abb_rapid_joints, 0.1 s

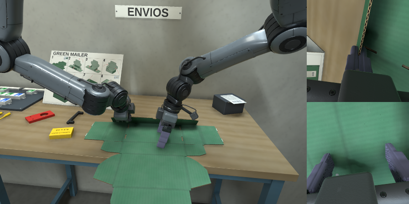R joints 47 23 -103 88 -46 -26 34, 287 -27 18, -8 24 -97, 95 31 0, 94. L joints 0 28 -76 97 60 -50 -49, 329 140 47, 65 11 -75, -72 -25 -65, 3. Torso joints 689. Base. Camera -339 -212 435, 87 31 -38, 35 -94 3
T_ROB_R: MoveAbsJ [47.0,23.0,-102.8,87.9,-45.6,-26.1,34.0], vmax, fine, tool0;
T_ROB_R: g_MoveTo 93.9;
T_ROB_L: MoveAbsJ [0.4,28.4,-76.2,96.8,60.3,-49.8,-49.2], vmax, fine, tool0;
T_ROB_L: g_MoveTo 2.6;
Set_torso [688.8];
Set_base [0.0,0.0,0.0];

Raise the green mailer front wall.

T_ROB_R: MoveAbsJ [46.6,22.9,-103.1,87.3,-44.9,-25.8,33.4], vmax, fine, tool0;
T_ROB_R: g_MoveTo 94.0;
T_ROB_L: MoveAbsJ [-0.4,31.4,-67.9,102.1,43.3,-58.5,-41.2], vmax, fine, tool0;
T_ROB_L: g_MoveTo 0.1;
Set_base [0.0,0.1,0.0];
